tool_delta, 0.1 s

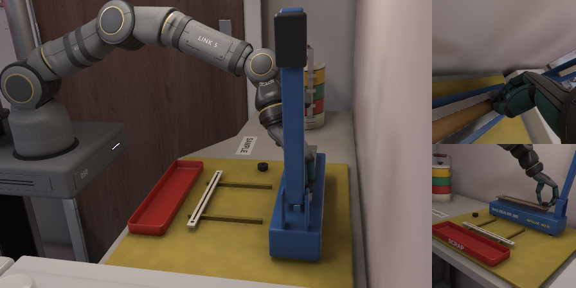R 118 378 683, 0 100 0, 30 0 -95, 17, tips 13 25 104, 17 55 104, 4 54 104. Base. Camera 491, -3 39 92, 100 7 0

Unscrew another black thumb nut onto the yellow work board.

R499500501500500432484t506542473i500474487m501486493 B500500500
